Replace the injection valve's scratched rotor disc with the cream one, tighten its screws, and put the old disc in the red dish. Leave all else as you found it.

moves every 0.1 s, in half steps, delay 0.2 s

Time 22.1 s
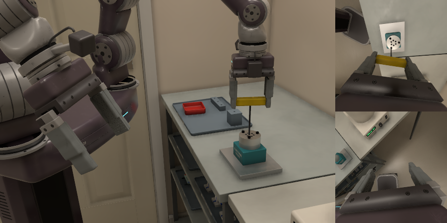C522 R474556359548587490467508406094e411466408 L548579447500600500598500482075e496481469

L500498500497616500500
L500498500499606502500
L500502500500566500500
L498506499
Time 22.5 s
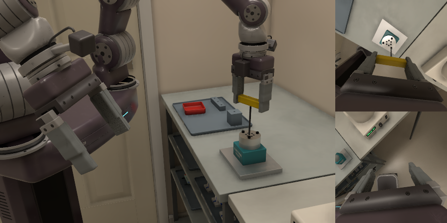C522 R474556359548587490467508406094e411466408 L548579447500600500557500418075e497481469

L497506500
L499506502498500499500
L499504502
hold
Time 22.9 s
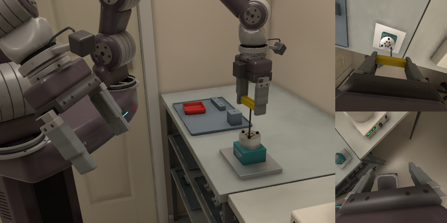C522 R474556359548587490467508406094e411466408 L548580447500600500531500405075e497481468

hold
L499500502502450501500
L499500502502402501500
L497500500501386498500
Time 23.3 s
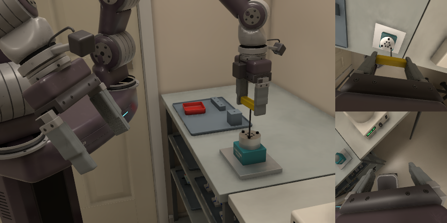C522 R474556359548587490467508406094e411466408 L548581447500600500536500407075e497482469

L497500500501386498500
L497500500502386501500
L499500502500384503500
L497500500500384500500
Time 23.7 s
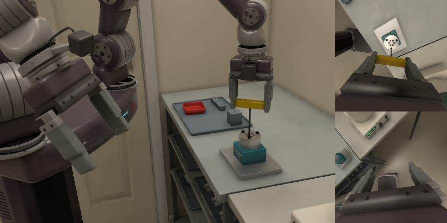C522 R474556359548587490467508406094e411466408 L548581447501600500594499467075e497481469

L497500500500386500500
L497500500502386501500
L497500500502384501500
L497500500502384501500
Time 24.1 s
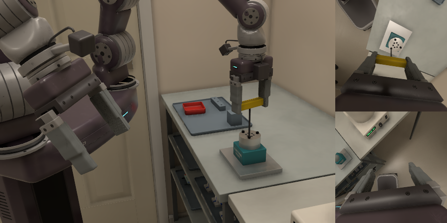C522 R474556359548587490467508406094e411466408 L548581447501600500585500553075e497481469

L497500500500386500500
L497500500500386500500
L497500500500386500500
L498500499499384502500
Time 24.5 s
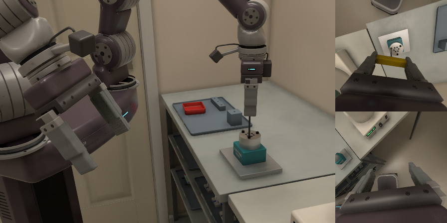C522 R474556359548587490467508406094e411466408 L548581447501600500512500599075e497481468

L498500499499384502500
L498500499500386500500
L498500499500386500500
L498500499499384502500
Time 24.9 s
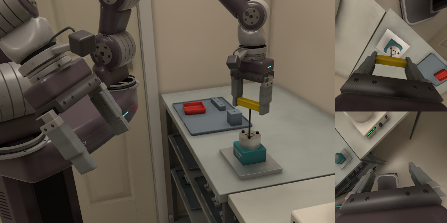C522 R474556359548587490467508406094e411466408 L548581447501600500430500572075e497481468

L500500500499384502500
L500500500500386500500
L498500499500386500500
L500500500500384500500
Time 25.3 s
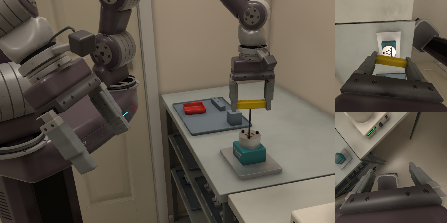C522 R474556359548587490467508406094e411466408 L548581447500600500400500491075e497482468

L499500502500392500500
L499492502500434500500
L498486499500486500500
L498488499500546500500
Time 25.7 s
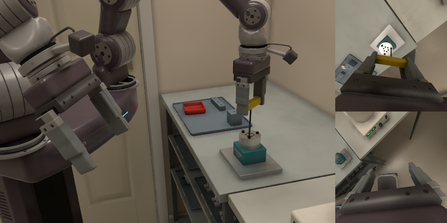C522 R474556359548587490467508406094e411466408 L548581447500600500438500422075e497482468

L498494499497594500500
L498498499497612500500
L499498502498614499500
L497498500498614499500
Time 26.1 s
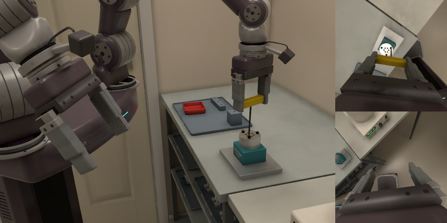C522 R474556359548587490467508406094e411466408 L548579447500600500410500456075e497481469

L497498500499614502500
L497498500499614502500
L497498500498614499500
L496498502498614499500
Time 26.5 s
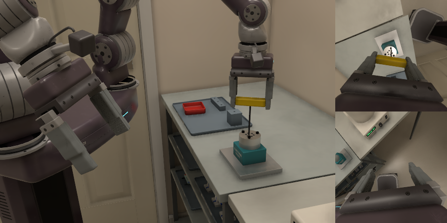C522 R474556359548587490467508406094e411466408 L548579447500600500409500542075e497481469

L498498503500616500500
L499498502500616500500
L499498502499614502500
L499498502499614502500
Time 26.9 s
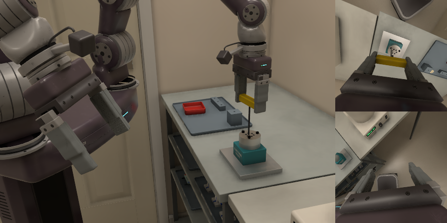C522 R474556359548587490467508406094e411466408 L547579447500600500476500597075e496481469

L499498502498614499500
L499500502498614499500
L499498502500616500500
L499498502500616500500
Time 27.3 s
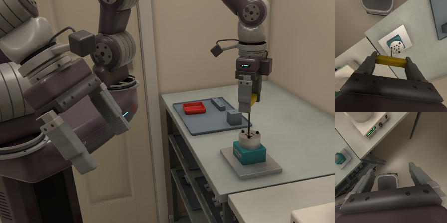C522 R474556359548587490467508406094e411466408 L547579447500600500559500580075e496481469

L499498502498614499500
L500498503498614499500
L500498503500616500500
L500498500500616500500
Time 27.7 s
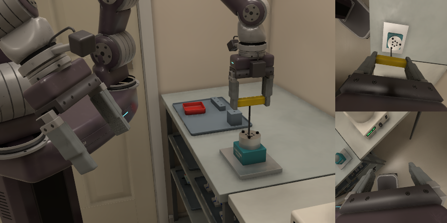C522 R474556359548587490467508406094e411466408 L548579447500600500600500505075e496481469

L500498500497614500500
L500498500497614500500
L500500500498608499500
L500502500500566500500
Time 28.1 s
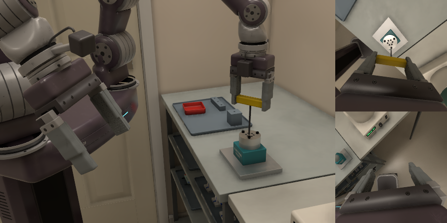C522 R474556359548587490467508406094e411466408 L548579447500600500567500425075e496481469

L497506500500522500500
L497508500
L500506500
hold
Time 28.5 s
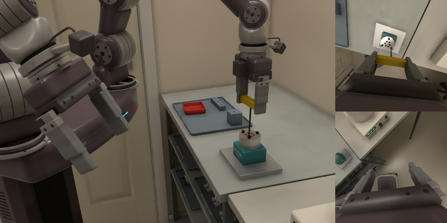C522 R474556359548587490467508406094e411466408 L548580447500600500531500405075e497481469

L499500502
hold
hold
L497500500500452500500
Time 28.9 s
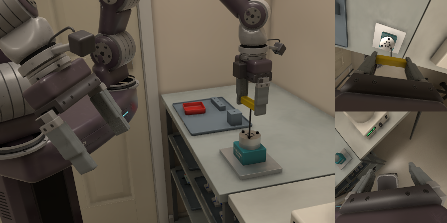C522 R474556359548587490467508406094e411466408 L548581447500600500531500405075e497482469

L497500500502402501500
L497500500502386501500
L497500500502386501500
L497500500500386500500
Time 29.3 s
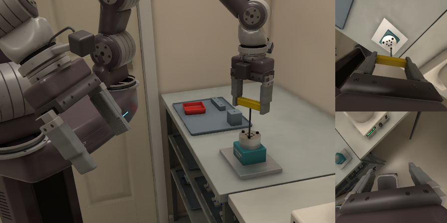C522 R474556359548587490467508406094e411466408 L548581447500600500572500431075e497482469

L497500500500384500500
L497500500502386501500
L497500500502386501500
L497500500502384501500
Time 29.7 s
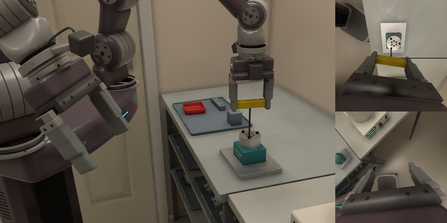C522 R474556359548587490467508406094e411466408 L548581447501600500599499512075e497481469

L497500500502386501500
L497500500500386500500
L497500500500384500500
L497500500499386502500
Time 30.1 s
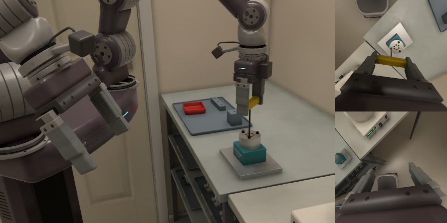C522 R474556359548587490467508406094e411466408 L548581447501600500554499584075e497481468

L497500500499386502500
L498500499502384501500
L498500499502384501500
L498500499500386500500
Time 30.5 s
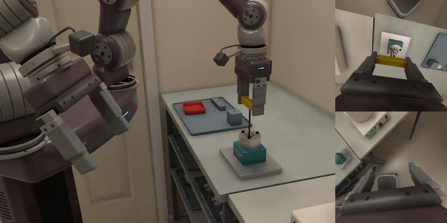C522 R474556359548587490467508406094e411466408 L548581447501600500468500595075e497481469

L497500500499386502500
L497500500499386502500
L498500499500384500500
L498500499500384500500
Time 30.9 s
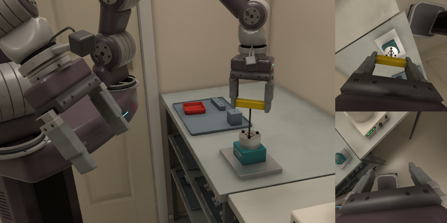C522 R474556359548587490467508406094e411466408 L548580447500600500406500535075e497482468

L500500500500386500500
L500500500500386500500
L499500502500394500500
L499492502500434500500
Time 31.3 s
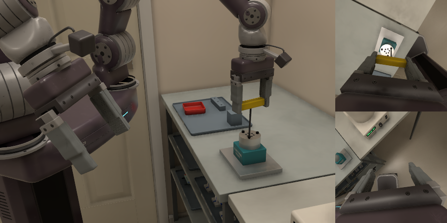C522 R474556359548587490467508406094e411466408 L548580447500600501414500449075e497482468

L498486499500486500500
L498488499500546500500
L498494499497594500500
L497498500497612500500
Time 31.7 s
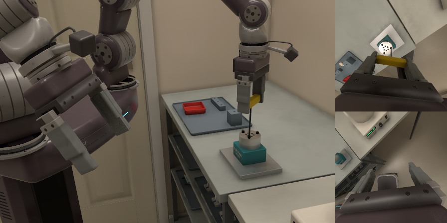C522 R474556359548587490467508406094e411466408 L548579447500600500434500425075e497481469

L497498500498612499500
L497498500498614499500
L497498500499614502500
L499498502499614502500
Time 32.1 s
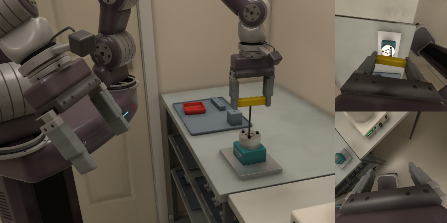C522 R474556359548587490467508406094e411466408 L548579447500600500400500499075e496481469

L499498502498614499500
L497498500498614499500
L497498500500616500500
L499498502500616500500
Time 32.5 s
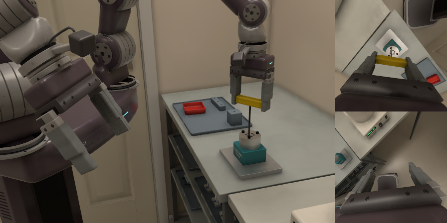C522 R474556359548587490467508406094e411466408 L548579447500600500436500577075e496481469

L499498502499614502500
L498498503499614502500
L498498503498616499500
L499498502498616499500
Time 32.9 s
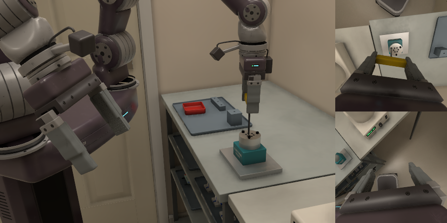C522 R474556359548587490467508406094e411466408 L547579447500600500519500598075e496481469

L499498502500614500500
L499498502500614500500
L502498501498614499500
L502498501498614499500
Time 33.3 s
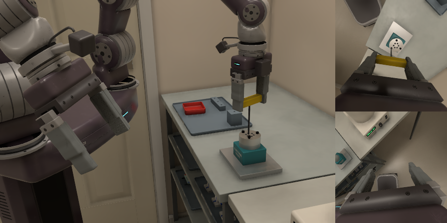C522 R474556359548587490467508406094e411466408 L547579447500600500583500556075e496481469

L499500502500614500500
L499500502500616500500
L500498500497616500500
L500498500497614500500
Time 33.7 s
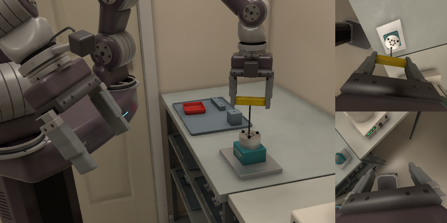C522 R474556359548587490467508406094e411466408 L548579447500600500592500461075e496481469

L500498500500606500500
L500502500500566500500
L498506499
Re500502500 L497508500e507496497
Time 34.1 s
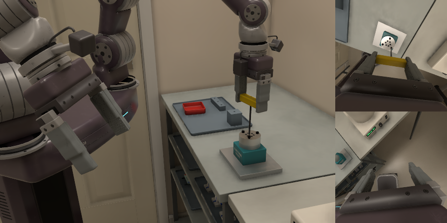C522 R474556359548587490467508406094e411466408 L548579447500600500535500406075e497481469

L499506502500500500500
L499504502
hold
hold
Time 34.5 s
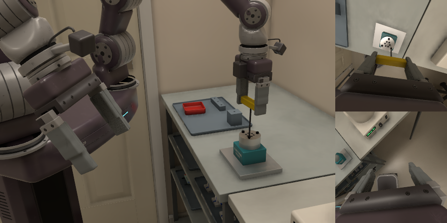C522 R474556359548587490467508406094e411466408 L548580447499600500531500405075e498481468

L497500500500452500500
L497500500501402498500
L497500500501386498500
L499500502500386500500
L499500502500386500500
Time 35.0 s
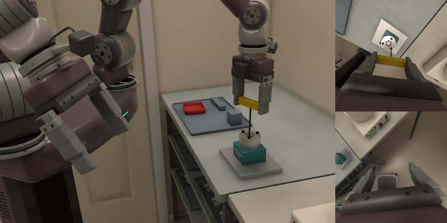C522 R474556359548587490467508406094e411466408 L548580447500600500563500423075e498481468

L497500500502386501500
L497500500502386501500
L497500500500386500500
L497500500500384500500
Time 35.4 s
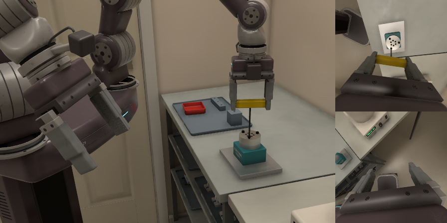C522 R474556359548587490467508406094e411466408 L548580447500600500600500500075e497481468

L497500500502384501500
L497500500500386503500
L497500500499386502500
L497500500500386500500
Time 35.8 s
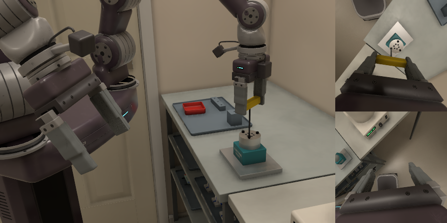C522 R474556359548587490467508406094e411466408 L548580447501600500571499571075e497481468

L496500499502386501500
L498500499502386501500
L498500499499386502500
L497500500499384502500
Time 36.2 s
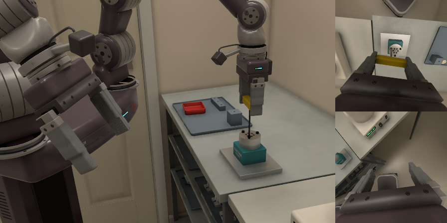C522 R474556359548587490467508406094e411466408 L548580447501600500479500598075e497481468

L497500500500384500500
L498500499500386500500
L498500499500386500500
L500500500499386502500
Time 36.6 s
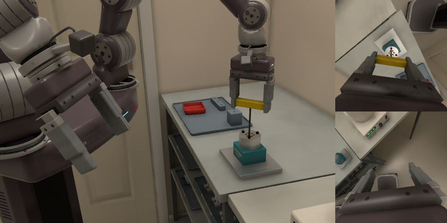C522 R474556359548587490467508406094e411466408 L548580447501600500411500545075e497481468

L500500500500394500500
L500492500500434500500
L499484502498486499500
L496486505498542499500
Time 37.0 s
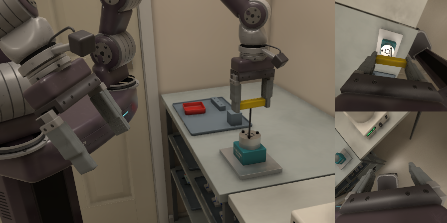C522 R474556359548587490467508406094e411466408 L548580447500600500404500472075e498481468

L494494508500588500500
L496498509499604502500
L497498510499606502500
L496498512500608500500
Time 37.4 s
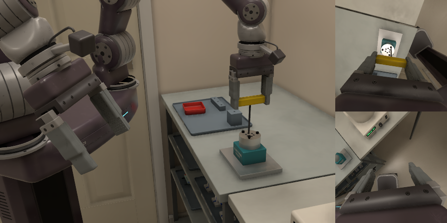C522 R474556359548587490467508406094e411466408 L548578448500600500401500487075e496480469

L493498513498608499500
L495498511499606502500
L496498512499606502500
L496498512500608500500
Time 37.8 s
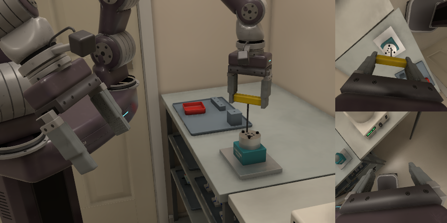C522 R474556359548587490467508406094e411466408 L547578450500600500423500564075e496479470

L496498512500608500500
L495500514500606500500
L495500514499606502500
L496498512497606500500
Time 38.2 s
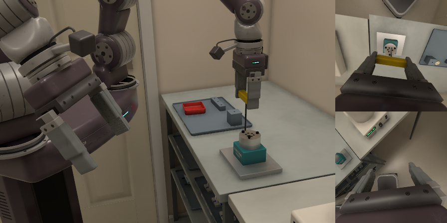C522 R474556359548587490467508406094e411466408 L546578453500600500496500600075e495479471

L497498510498606499500
L497498510500608500500
L497498510500608500500
L500498507498608499500
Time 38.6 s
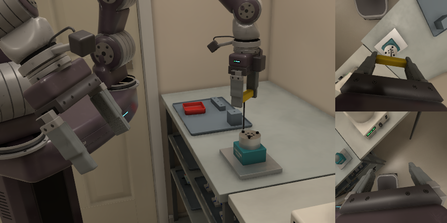C522 R474556359548587490467508406094e411466408 L546578455500600500570500571075e494478473

L500498503498606499500
L500498500500606500500
L500498500500608500500
L500498500498608499500
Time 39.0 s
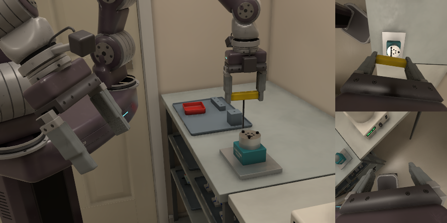C522 R474556359548587490467508406094e411466408 L546578457500600500600500496075e494478473

L500498500497606500500
L500498500499606502500
L500498500498600499500
L500498500498562499500
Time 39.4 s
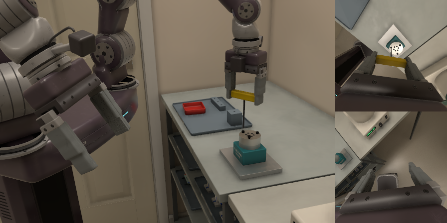C522 R474556359548587490467508406094e411466408 L546578456500600500564500423075e494478473

L497498500500520500500
hold
hold
L500498500500500500500
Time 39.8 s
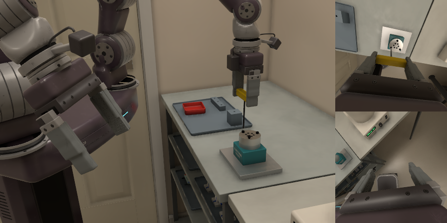C522 R474556359548587490467508406094e411466408 L546578456500600500521500402075e494478473

hold
L499502502
L499508502
L499510502
L500508500
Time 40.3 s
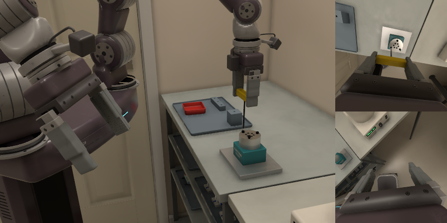C522 R474556359548587490467508406094e411466408 L546579456500600500521500402075e495479473

L497506500
L497504500
L499504502
hold
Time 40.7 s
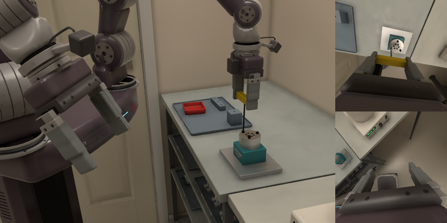C522 R474556359548587490467508406094e411466408 L546581456500600500521500402075e496479473

hold
L499500502500454500500
L499500502501406498500
L499500502503392500500
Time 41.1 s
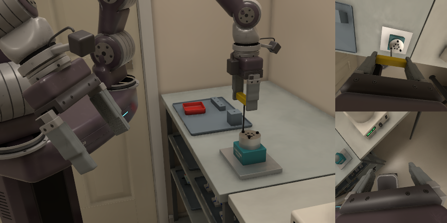C522 R474556359548587490467508406094e411466408 L546581457500600500521500402075e496479473

L499500502502392501500
L499500502500392500500
L497500500501390498500
L497500500503390500500
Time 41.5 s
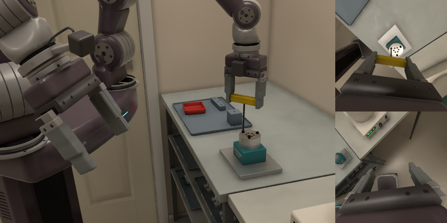C522 R474556359548587490467508406094e411466408 L546581457500600500584500445075e496479473

L497500500502390501500
L499500502502390501500
L497500500500390500500
L497500500500392500500
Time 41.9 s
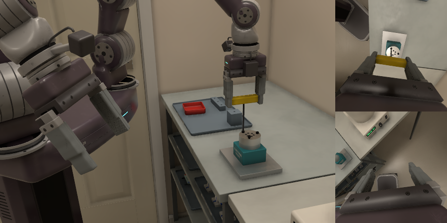C522 R474556359548587490467508406094e411466408 L546581456501600500596500527075e495479473

L497500500502392501500
L498500499502390501500
L498500499500390500500
L497500500500390500500
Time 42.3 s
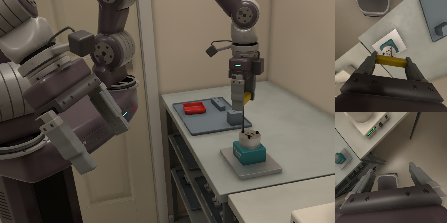C522 R474556359548587490467508406094e411466408 L546581456501600500544500590075e495479473

L500500500500390500500
L500500500499392502500
L500500500500390500500
L498500499500390500500
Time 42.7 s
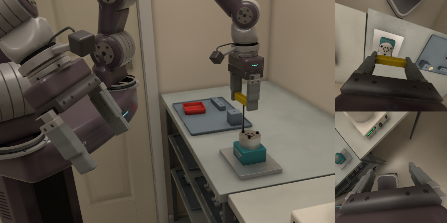C522 R474556359548587490467508406094e411466408 L546581456501600500462500592075e495479473

L498500499500390500500
L500500500500390500500
L500500500500390500500
L500500500500390500500
